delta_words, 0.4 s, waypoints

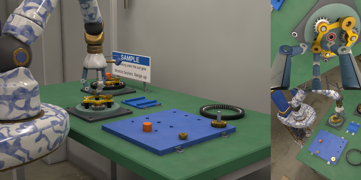R -153 328 1446, 0 100 0, -57 0 -82, 24, tips 0 -20 145, 18 12 146, -14 11 146. Base. Camera 1223, 0 22 98, 100 0 0

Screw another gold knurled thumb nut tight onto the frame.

R right 0 cw 12 open 1t500497501i502499500m503496500 B500500500
